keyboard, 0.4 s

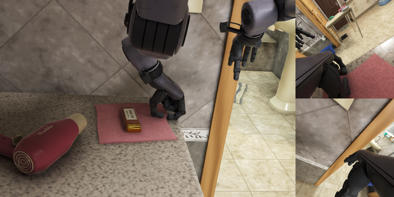R 300 400 1051, 0 100 0, 14 0 99, 96, tips 15 -12 123, 26 105 124, 5 106 125, -16 106 122, -40 102 103. L 91 508 902, -8 100 -2, -98 -8 -20, 2, tips 16 -33 107, 22 -57 109, 5 -44 68, -11 -40 60, -27 -38 55. Camera 506, 4 44 90, 100 -8 0

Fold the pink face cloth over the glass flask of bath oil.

L> a1 r12 s1 i2 l9 x2 thumb 0 -3 -1 index 0 2 0 middle 0 0 -4 ring 0 -1 -2 little 0 -1 -3
